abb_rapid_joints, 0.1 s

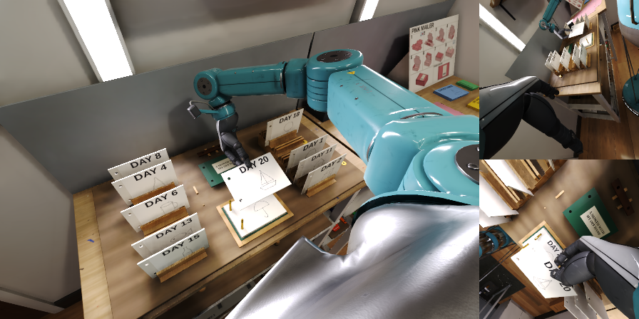R joints 85 46 -95 72 103 -107 31, 383 -323 958, -95 4 -30, 30 -5 -95, 0, tips 16 43 123, 22 56 125, 3 55 125. L joints 60 95 -52 124 114 -59 -36, 361 330 1055, 0 0 -100, -49 87 0, 96, tips 15 12 123, 21 -106 124, 4 -106 125. Torso joints 335. Base. Head -42 48. Camera 117 -53 1389, 50 -45 -74, -67 -74 0
T_ROB_R: MoveAbsJ [85.4,46.0,-95.3,72.4,102.9,-107.0,30.9], vmax, fine, tool0;
T_ROB_R: g_MoveTo 0.0;
T_ROB_R: Set_thumb [16.2,42.6,122.8];
T_ROB_R: Set_index [22.1,55.6,124.9];
T_ROB_R: Set_middle [3.4,54.6,124.6];
T_ROB_L: MoveAbsJ [59.6,94.5,-51.9,123.7,113.9,-58.6,-36.3], vmax, fine, tool0;
T_ROB_L: g_MoveTo 96.0;
T_ROB_L: Set_thumb [15.2,12.0,123.1];
T_ROB_L: Set_index [21.2,-105.7,124.2];
T_ROB_L: Set_middle [4.1,-106.2,125.3];
Set_torso [334.8];
Set_base [0.0,0.0,0.0];
Set_head [-42.3,47.6];

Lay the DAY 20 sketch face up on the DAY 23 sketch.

T_ROB_R: MoveAbsJ [79.5,39.2,-96.3,61.2,105.6,-109.9,25.8], vmax, fine, tool0;
T_ROB_R: Set_thumb [17.1,59.1,115.6];
T_ROB_R: Set_index [20.4,47.0,122.0];
T_ROB_R: Set_middle [4.2,49.1,122.1];
T_ROB_L: MoveAbsJ [59.6,94.6,-51.9,123.7,114.0,-58.6,-36.4], vmax, fine, tool0;
